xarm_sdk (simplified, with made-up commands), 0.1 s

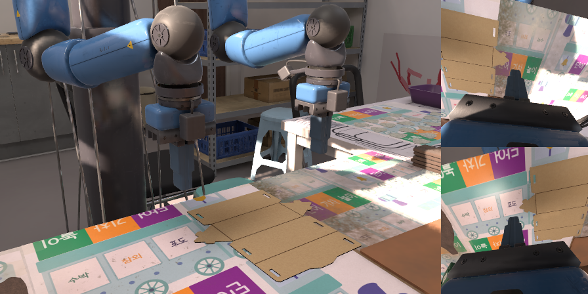R 394 -143 114, 0 0 -100, 14 99 0, 0. L 436 154 115, 0 0 -100, 14 99 0, 0. Base. Camera 903 -514 377, -71 63 -32, 66 75 0
right.set_servo_cartesian([394.5, -143.1, 114.4, 179.8, -0.1, 171.9])
right.set_gripper_position(0)
left.set_servo_cartesian([436.1, 154.0, 115.3, 179.9, -0.2, 172.0])
left.set_gripper_position(0)
base.move(0.0, 0.0, 0.0)

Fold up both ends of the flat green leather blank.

right.set_servo_cartesian([394.5, -143.6, 109.5, 179.8, -0.1, 171.9])
left.set_servo_cartesian([436.1, 152.7, 110.5, 179.9, -0.2, 172.0])
